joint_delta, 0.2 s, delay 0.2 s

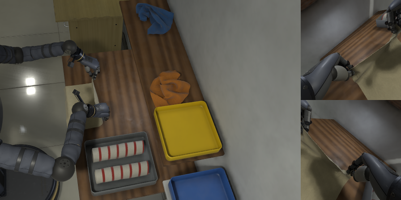R joints 75 24 -96 96 37 -57 78, 572 16 951, 4 15 -99, 97 24 7, 0, tips 7 52 120, 21 47 124, 3 59 129, -12 47 122, -27 49 110. L joints 20 33 -11 103 43 -72 6, 568 256 952, 4 -15 -99, -97 25 -8, 0, tips 16 -46 124, 22 -53 126, 3 -44 124, -13 -47 122, -28 -49 109. Torso joints 777. Base. Camera 449 -817 2424, 23 50 -84, 96 -23 12

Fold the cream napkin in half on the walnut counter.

R447536478652273408640500t510508497i500495497m502485493r500500500l500500500 L316514585652468615515500t504467480i496524489m502507495l500499500 B500500500
